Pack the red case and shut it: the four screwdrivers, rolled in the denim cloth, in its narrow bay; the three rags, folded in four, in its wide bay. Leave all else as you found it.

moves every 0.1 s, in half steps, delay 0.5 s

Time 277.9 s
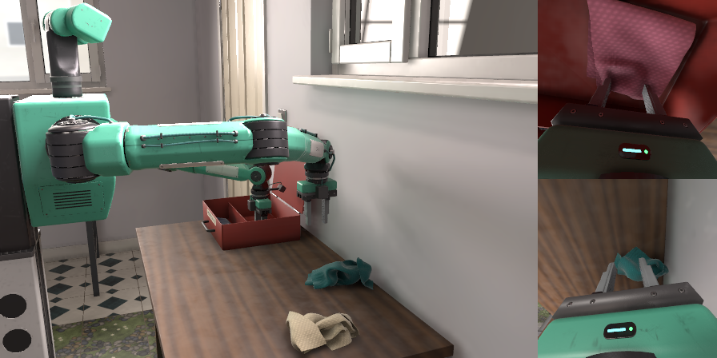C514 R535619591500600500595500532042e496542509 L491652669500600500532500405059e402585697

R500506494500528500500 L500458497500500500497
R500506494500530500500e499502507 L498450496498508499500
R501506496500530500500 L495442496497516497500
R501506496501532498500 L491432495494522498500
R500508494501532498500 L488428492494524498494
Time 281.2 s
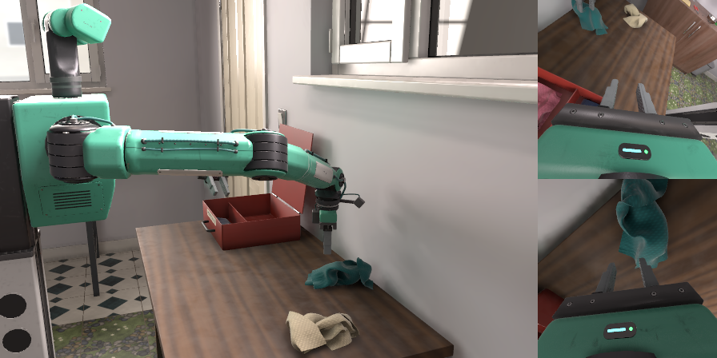C514 R542638583500600500488500401042e496550509 L458606631532555423416478450035e356579713

R498530496501522498500 L477512468484510479500e488538480
R500526494500518500500 L480512470487510481500
R498516496500510500500 L489508483493506489500
L495502493
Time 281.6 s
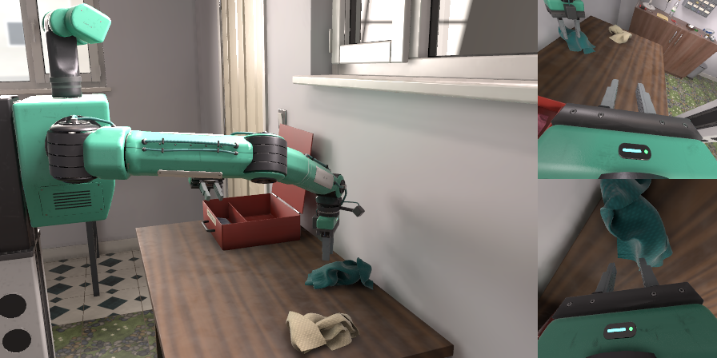C514 R543642582500600500466500406042e496552509 L454607623534537414409488459031e350585710

hold
hold
R499508504
R501518508
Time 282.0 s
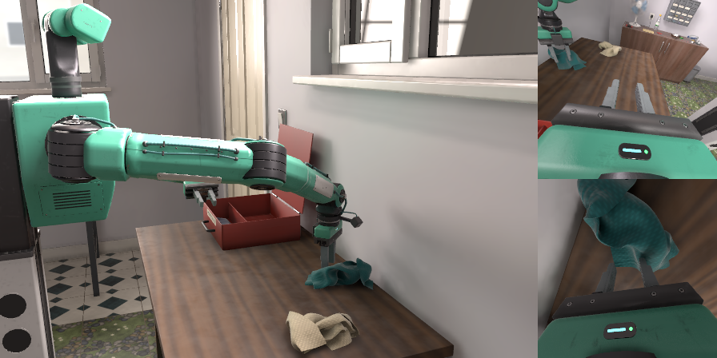C514 R543649581500600500451500413042e495556511 L449610617532522408406499467031e347593706

R501520508
R499516504
R497514500
R498510499
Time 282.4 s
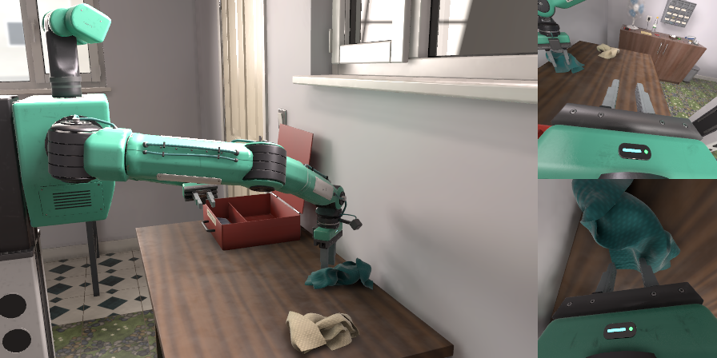C514 R543650581500600500450500413042e495557510 L449610616532521407405500468031e346593705

R500506497
R500502497
hold
hold
